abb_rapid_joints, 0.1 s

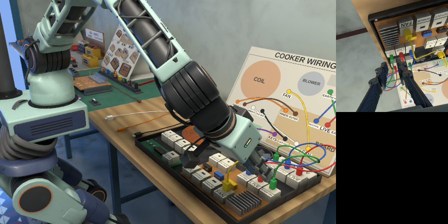R joints 81 50 -6 73 53 64 -113, 271 -609 908, 67 -1 -74, 0 100 -1, 25. Torso joints 303. Base. Camera -195 -942 1257, 53 76 -38, 82 -58 0
MoveAbsJ [81.5,50.3,-5.8,73.5,53.4,64.2,-113.5], vmax, fine, tool0;
g_MoveTo 24.8;
Set_torso [302.6];
Set_base [0.0,0.0,0.0];

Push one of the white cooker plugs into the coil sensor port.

MoveAbsJ [78.6,44.8,-9.0,72.5,45.9,67.6,-111.4], vmax, fine, tool0;
Set_base [-0.1,0.2,0.0];
